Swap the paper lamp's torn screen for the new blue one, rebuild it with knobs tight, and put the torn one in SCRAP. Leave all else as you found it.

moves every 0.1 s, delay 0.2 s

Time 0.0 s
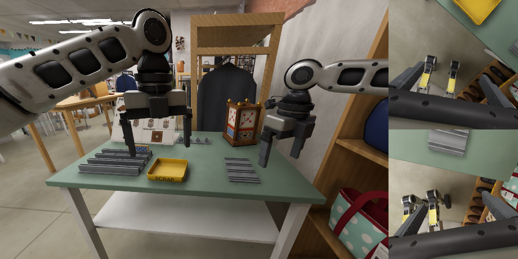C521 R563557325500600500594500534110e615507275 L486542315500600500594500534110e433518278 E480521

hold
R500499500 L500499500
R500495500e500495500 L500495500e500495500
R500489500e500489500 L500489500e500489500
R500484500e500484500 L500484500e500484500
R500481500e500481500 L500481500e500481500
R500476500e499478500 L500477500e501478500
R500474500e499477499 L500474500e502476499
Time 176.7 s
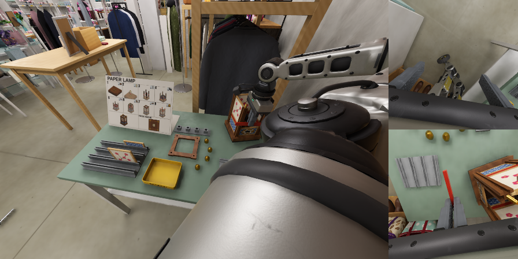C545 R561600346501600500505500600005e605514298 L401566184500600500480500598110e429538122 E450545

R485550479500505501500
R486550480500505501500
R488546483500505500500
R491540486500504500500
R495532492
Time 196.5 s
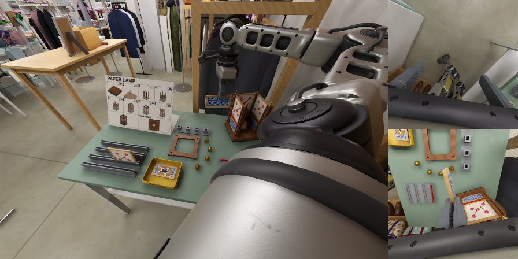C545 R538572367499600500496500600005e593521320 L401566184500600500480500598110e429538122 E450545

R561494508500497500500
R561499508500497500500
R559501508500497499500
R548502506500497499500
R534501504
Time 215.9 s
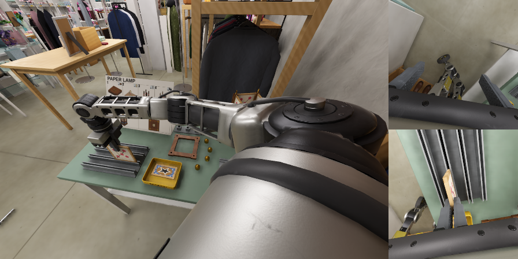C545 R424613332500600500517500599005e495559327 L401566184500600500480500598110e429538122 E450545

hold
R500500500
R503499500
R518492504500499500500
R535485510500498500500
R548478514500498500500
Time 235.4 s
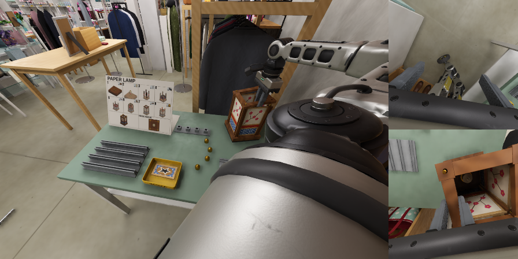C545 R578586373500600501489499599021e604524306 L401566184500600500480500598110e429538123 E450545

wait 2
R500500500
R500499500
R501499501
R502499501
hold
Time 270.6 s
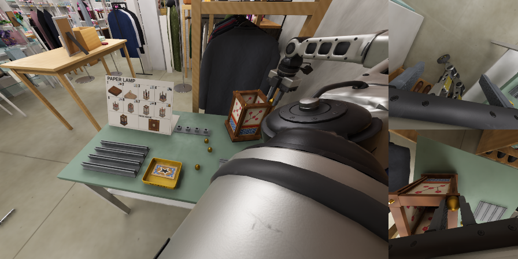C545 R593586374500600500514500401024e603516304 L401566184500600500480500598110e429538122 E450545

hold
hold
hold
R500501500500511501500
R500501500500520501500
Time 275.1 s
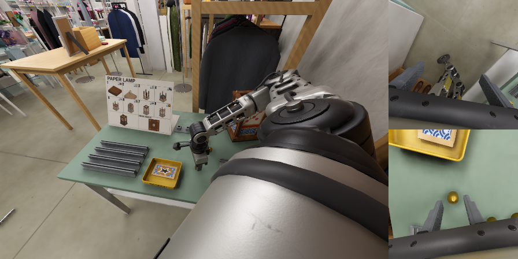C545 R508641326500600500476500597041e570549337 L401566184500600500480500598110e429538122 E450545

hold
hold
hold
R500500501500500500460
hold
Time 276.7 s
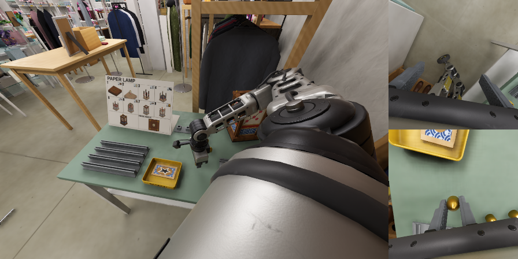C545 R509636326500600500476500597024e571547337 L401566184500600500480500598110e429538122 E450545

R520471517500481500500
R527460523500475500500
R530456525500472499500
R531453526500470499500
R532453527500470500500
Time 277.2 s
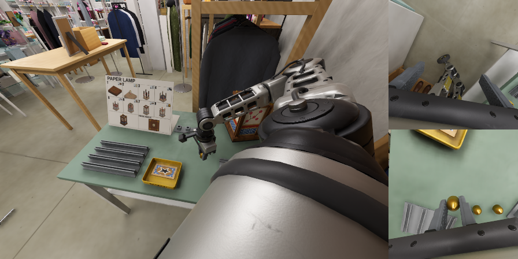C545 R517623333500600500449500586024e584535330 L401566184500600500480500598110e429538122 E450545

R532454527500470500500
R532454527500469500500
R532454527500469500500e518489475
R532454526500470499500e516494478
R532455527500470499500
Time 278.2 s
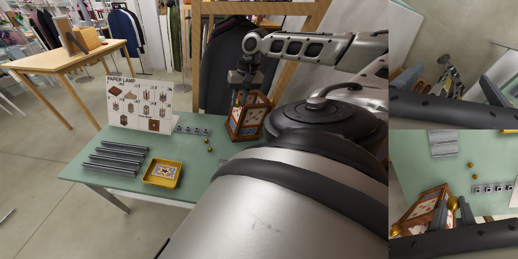C545 R553577363500600500400500492024e601522309 L401566184500600500480500598110e429538122 E450545

R514499511501490499500
R505500504500496499500
hold
hold
R500510499
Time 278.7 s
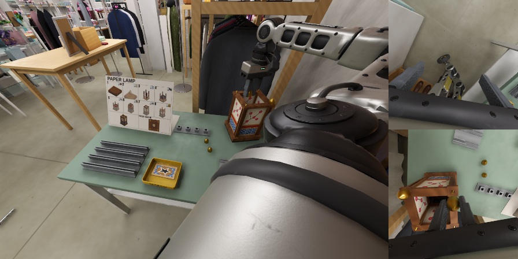C545 R563574371500600500405500469024e601522310 L401566184500600500480500598110e429538122 E450545

R500520497
R500520498
R500515499
R500513500
R501511500
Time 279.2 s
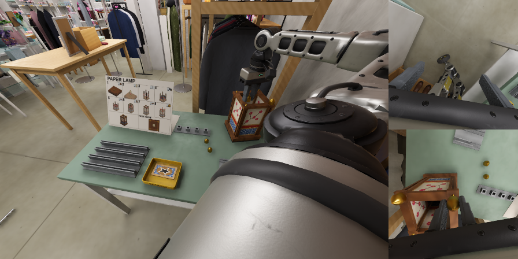C545 R563581370500600500405500469024e601522310 L401566184500600500480500598110e429538122 E450545

R500507500
Re501503499
hold
hold
hold
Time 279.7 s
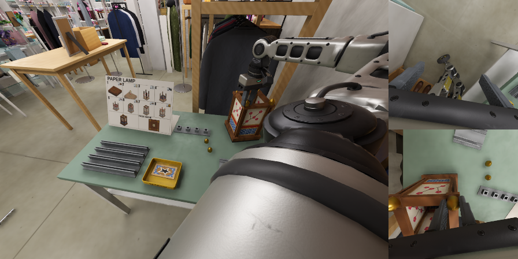C545 R563585370500600500405500469024e601522310 L401566184500600500480500598110e429538122 E450545

hold
R500500500
R500501500500504501500
R500501500501523500500
R500501500500543500500
R500501500500553500500
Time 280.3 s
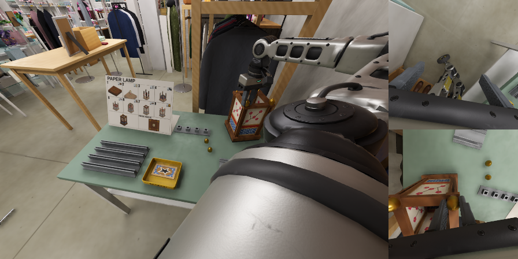C545 R563585370500600500403500476024e601522310 L401566184500600500480500598110e429538122 E450545

R500501500500555500500
R500501500500555500500e500500500
R500501500500555500500
R500501500500556500500
R500501500500556500500
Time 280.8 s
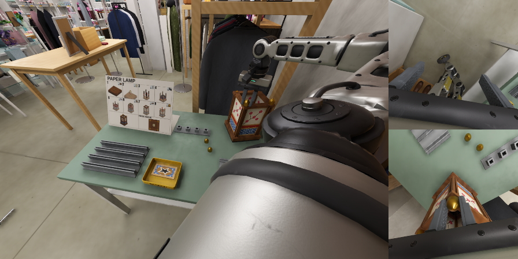C545 R563585370500600500425500567024e601521310 L401566184500600500480500598110e429538122 E450545

R500501500500555500500
R500501500500555500500e500500500
R500501500500556500500
R500501500500556500500
R500501500500555500500
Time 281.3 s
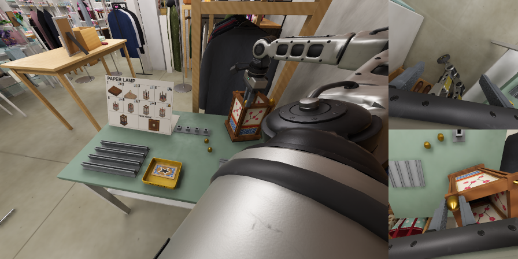C545 R563585370500600500518500598024e601520310 L401566184500600500480500598110e429538122 E450545

R500501500500555500500
R500501500500556500500e500500500
R500501500500556500500
R500501500500555500500
R500501500500555501500
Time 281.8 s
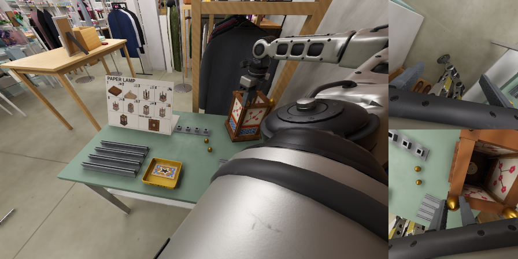C545 R563585370500600500594500535024e600518310 L401566184500600500480500598110e429538122 E450545

R500501500500555501500
R500501500500556500500
R499501500500556500500
R499501500500555500500e500500500
R500501500500555501500
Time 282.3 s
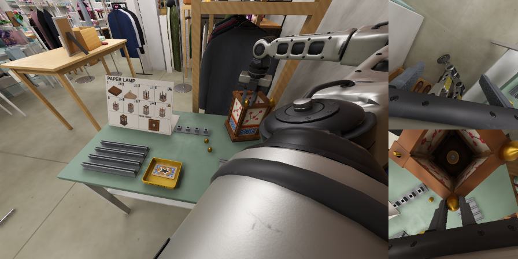C545 R563585370500600500578500438024e600516310 L401566184500600500480500598110e429538122 E450545

R500501500500556501500
R500501500500556500500
R500501500500555500500
R500501500500555500500
R500501500500552500514
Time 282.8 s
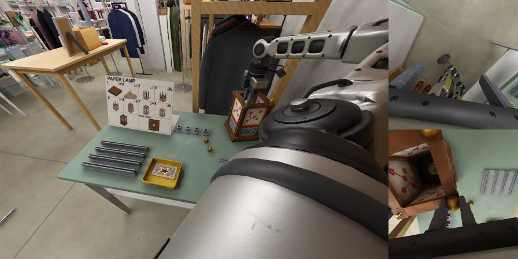C545 R563585370500600500488500401024e599514310 L401566184500600500480500598110e429538122 E450545

R500501500500533500509
R500501500500512500500
R500500500500502500500
hold
hold
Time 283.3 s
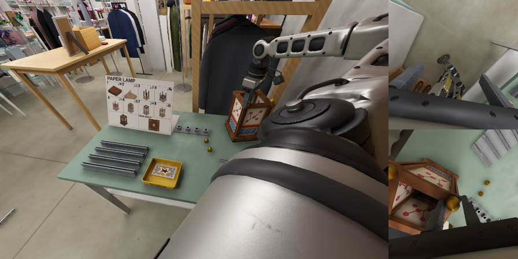C545 R563586370500600500433500425033e599513310 L401566184500600500480500598110e429538122 E450545

R500500501500476500500e502506500
R500499501500453500500
R500499500500444500500
R500500500500444500500
R500500500500444500500
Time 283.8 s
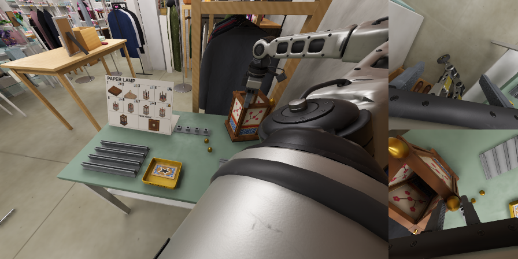C545 R563585370500600500482500402033e599515310 L401566184500600500480500598110e429538122 E450545

R500500500500444500500
R500500500500443500500
R500500500500443500500
R500500500500444500500e502507500
R500500500500444500500
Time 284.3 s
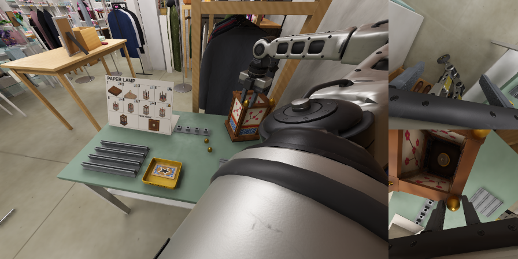C545 R563585370500600500576500435033e600516310 L401566184500600500480500598110e429538122 E450545

R500500500500443500500
R500501500500443499500
R500500500500443500500
R500500500500444500500
R500500500500444500500
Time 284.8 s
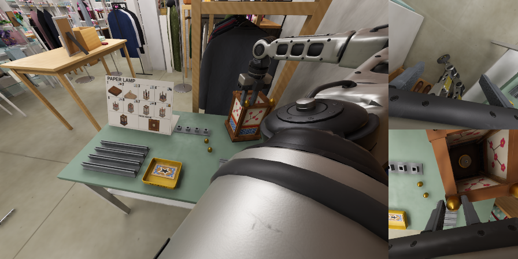C545 R563585370500600500594500534033e600518310 L401566184500600500480500598110e429538122 E450545

R499500500500443500500e501505500
R500500500500443500500
R501500500500444500500
R501500500500444500500
R500500500500444500500
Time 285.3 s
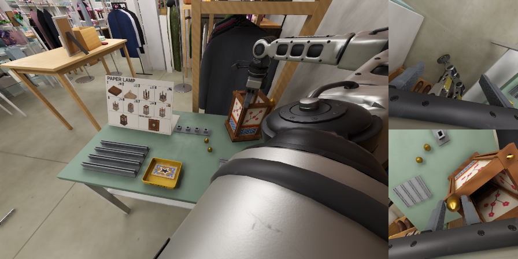C545 R563585370500600500508500600033e601520310 L401566184500600500480500598110e429538122 E450545

R500500500500443500500
R500500500501447500467e501505500
R500500500501467500500
R499500500500488500500
hold
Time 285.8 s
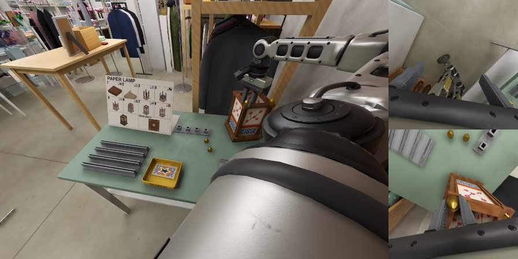C545 R563585370500600500434500575024e601521309 L401566184500600500480500598110e429538122 E450545

R500500500500504500500
R500500500500523500500
R500500500500544500500
R500500500500555500500
R500500500500556500500
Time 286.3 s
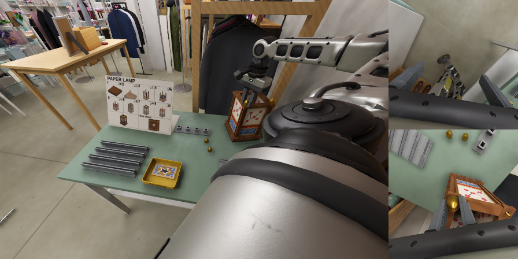C545 R563585370500600500460500592024e601521310 L401566184500600500480500598110e429538122 E450545

R500500500500556500500
R500500500500557500500e500500500
R500500500500557500500
R500500500500557500500
R500500500500557500500
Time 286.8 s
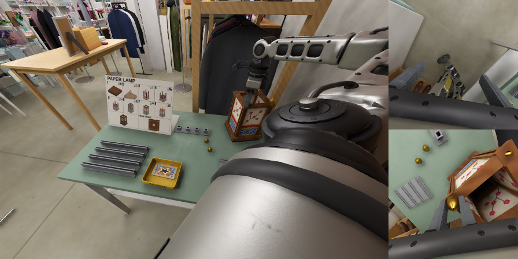C545 R563585370500600500559500580024e601519310 L401566184500600500480500598110e429538122 E450545

R500500500500556500500
R500500500500556500500
R500500500500557500500e500500500
R500500500500557500500
R500500500500556500500
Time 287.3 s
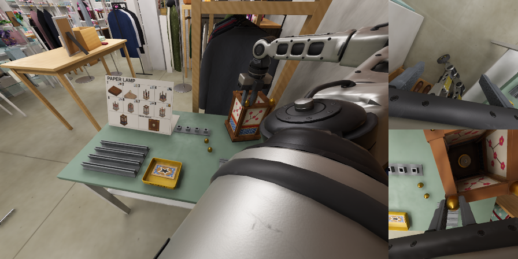C545 R563585370500600500599500489024e600517310 L401566184500600500480500598110e429538122 E450545

R500500500500556500500
R500500500500557500500
R500500500500557500500
R500500500500557500500e500499500
R500500500500557501500
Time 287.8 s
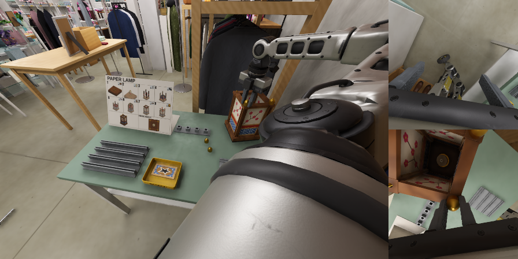C545 R563585370500600500540500408024e599515310 L401566184500600500480500598110e429538122 E450545

R500500500500556501500
R500500499500556500500
R500500499500553500514
R500500500500534500509
hold
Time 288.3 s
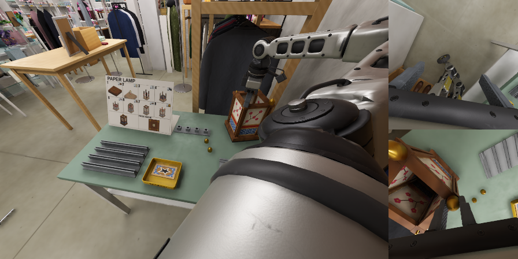C545 R563586370500600500442500418036e599514310 L401566184500600500480500598110e429538122 E450545

hold
hold
hold
R500500500500477500500
R500500500500454500500
R500500500500444500500
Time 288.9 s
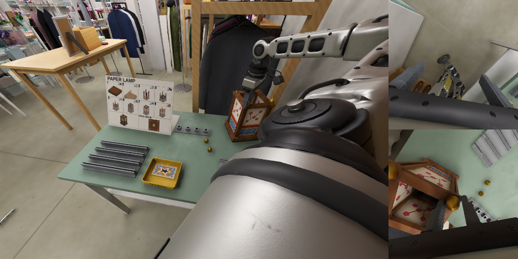C545 R563586370500600500444500417033e599513310 L401566184500600500480500598110e429538122 E450545

R500500500500443500500e502507500
R500500500500443500500
R500500500500444500500
R500500500500444500500
R500500500500443500500
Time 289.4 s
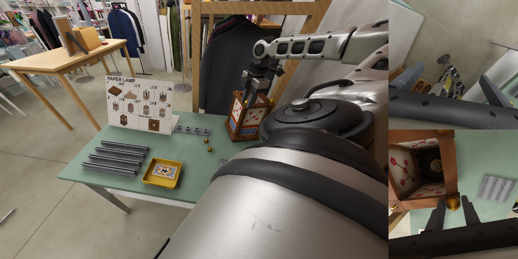C545 R563586370500600500543500410033e600516310 L401566184500600500480500598110e429538122 E450545

R500500500500443500500
R500500500500444500500
R500500500500444500500e501506501
R500500500500443499500
R500500500500443499500
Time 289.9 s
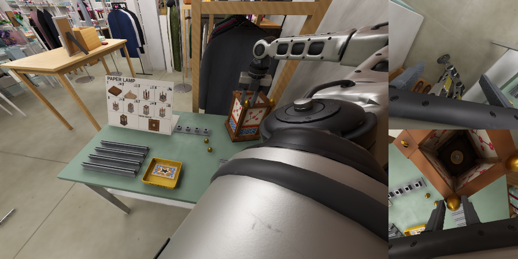C545 R563586370499600500600501492033e600518310 L401566184500600500480500598110e429538122 E450545

R499500500500444500500
R500500500500444500500
R500500500500443500500e501505500
R500500500500443500500
R500500500500444500500
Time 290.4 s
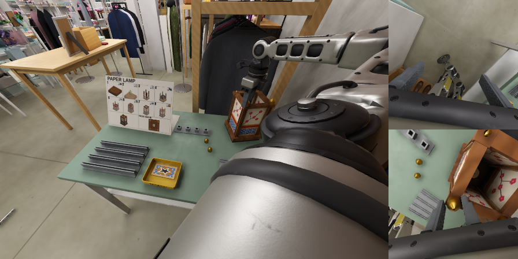C545 R563586370500600500557500582033e601519310 L401566184500600500480500598110e429538122 E450545

R501500500500444500500
R500500500500444500500
R500500500500443500500
R500500500500447500500e501505500
R500500500500467500500
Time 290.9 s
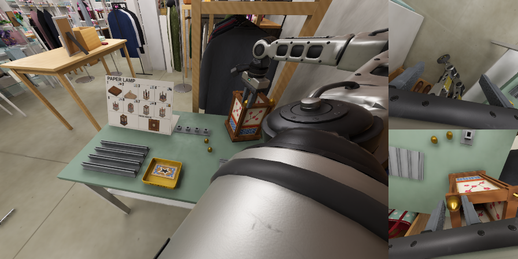C545 R563586370500600500457500590033e601520310 L401566184500600500480500598110e429538122 E450545

R500500500500488500500
hold
R500500500500500500467
hold
hold
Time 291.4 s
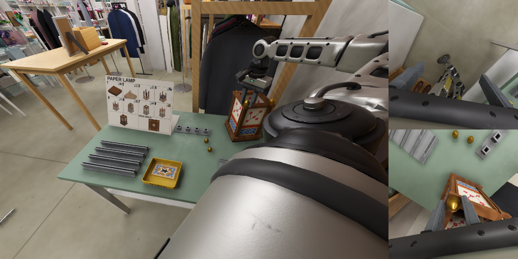C545 R563585370500600500432500574024e601521310 L401566184500600500480500598110e429538122 E450545

hold
R500500500500504500500
R500500500500523500500
R500500500500544500500
R500500500500555500500
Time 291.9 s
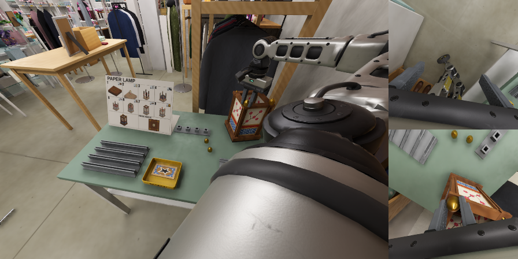C545 R563585370500600500443500582024e601521310 L401566184500600500480500598110e429538122 E450545

R500500500500557500500
R500500500500557500500
R500500500500556500500e500500500
R500500500500556500500
R500500500500557500500
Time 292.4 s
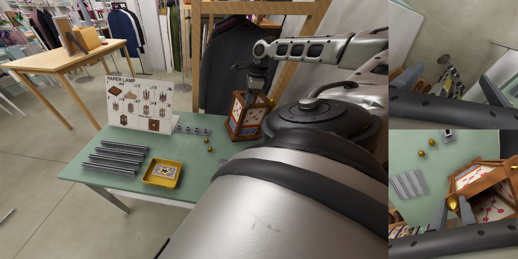C545 R563585370500600500541500591024e601519310 L401566184500600500480500598110e429538122 E450545

R500500500500557500500
R500500499500556500500
R500500499499556500500e499498501
R500500500499557500500
R499500500500557500500
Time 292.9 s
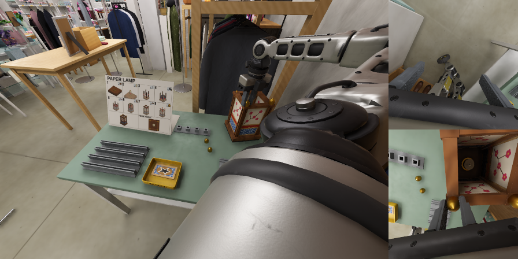C545 R563586370500600500600500510024e600518310 L401566184500600500480500598110e429538122 E450545

R499500500500556500500
R499500500500556500500e500500500
R500500500500557500500
R500500500500557500500
R500500500500557500500
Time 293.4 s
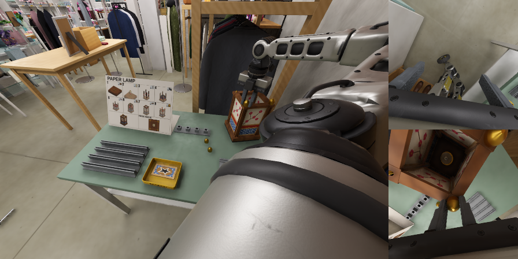C545 R563586370500600500558500419024e600517310 L401566184500600500480500598110e429538122 E450545

R500500500500556500500
R500500500500556500500
R500500500500557500500e500498499
R499500500500553500515
R499500500500533500509
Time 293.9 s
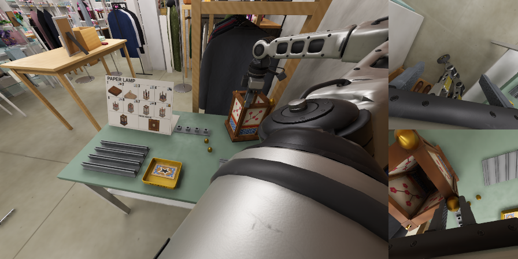C545 R563586370500600500459500409024e599514310 L401566184500600500480500598110e429538122 E450545

R500500500500512500500
hold
R501500500500500500500
hold
R500500500
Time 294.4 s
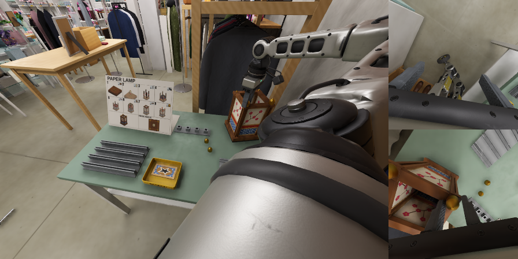C545 R563586370500600500434500425033e599514310 L401566184500600500480500598110e429538122 E450545

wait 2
R500500500500477500500
R500500500500454500500
R500500500500445500500
R500500500500444500500
R500500500500444500500
R500500500500444500500
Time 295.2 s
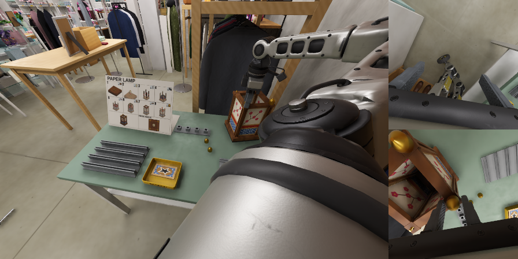C545 R563586370500600500491500400033e599515310 L401566184500600500480500598110e429538122 E450545

R500501500500444500500e502507500
R500500500500444500500
R500500500500444500500
R500500499500444500500
R500500500500444500500
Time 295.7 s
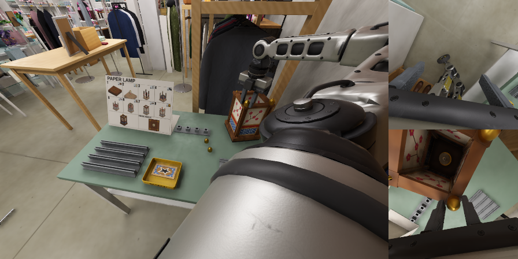C545 R563585370500600500581500442033e600517310 L401566184500600500480500598110e429538122 E450545

R500500500500444500500
R500500500500444500500
R500500500500444500500e501506501
R500500500500444500500
R500500500500444500500
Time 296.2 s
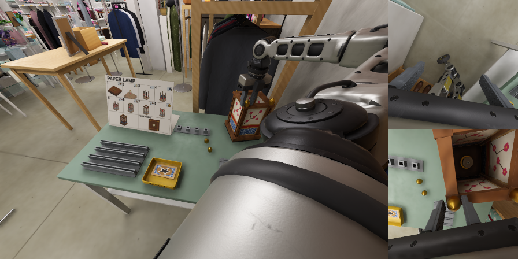C545 R563586370500600500591500541033e601519310 L401566184500600500480500598110e429537122 E450545

R500500500500444499500
R500500500500444500500
R500500500500444500500
R500500500501444500500
R500500500500444500500e501505500
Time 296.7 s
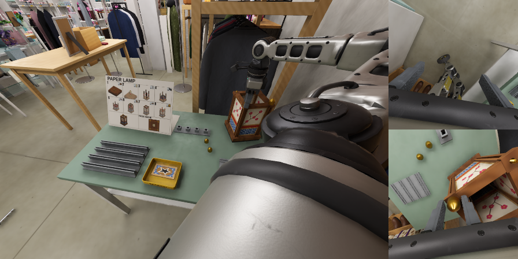C545 R563586370500600499511501599033e601520310 L401566184500600500480500598110e429538122 E450545

R500500500500444500500
R500500500500444500500
R500500500500444500500
R500500500500444500500
R500500500500444500500
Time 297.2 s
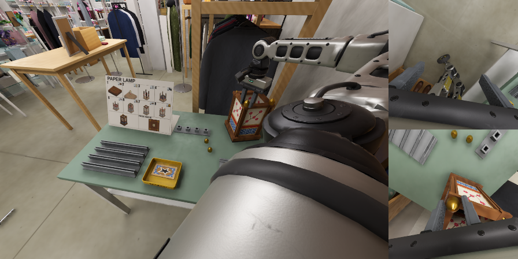C545 R563586370500600500420500560033e601521310 L401566184500600500480500598110e429538122 E450545

R500500500500444500500e501506500
R500500500500448500500
R500500500500467500500
R500500500500487500500
hold
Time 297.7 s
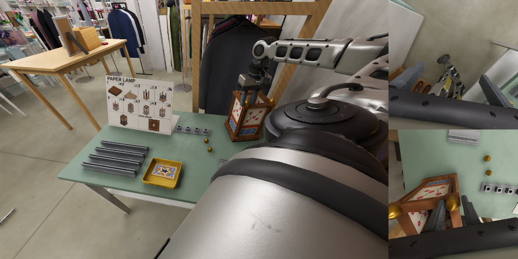C545 R563586370500600500405500468033e601523310 L401566184500600500480500598110e429538122 E450545

R500500500500500500467
R500500500500501500500
hold
hold
hold
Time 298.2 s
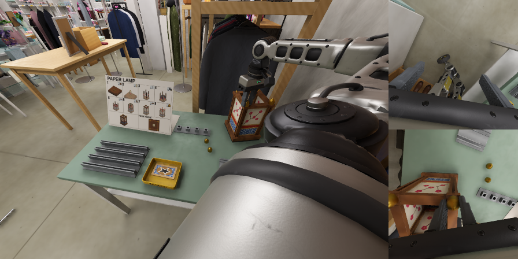C545 R563586370500600500407500463024e601523310 L401566184500600500480500598110e429538122 E450545

hold
R500500500500523500500
R500500500500546500500
R500500500500555500500
R500501500500555500500
R500501500500555500500
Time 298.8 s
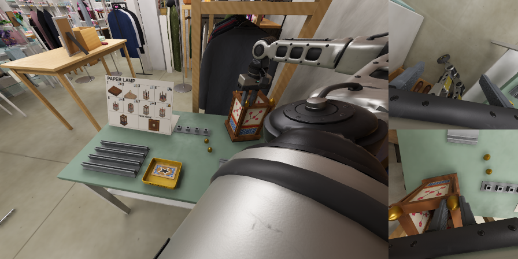C545 R563586370500600500400500505024e601522310 L401566184500600500480500598110e429538122 E450545

R500501500500555500500e500500500
R500501500500556500500
R500501500500556500500
R500501500500556500500
R500501500500555500500
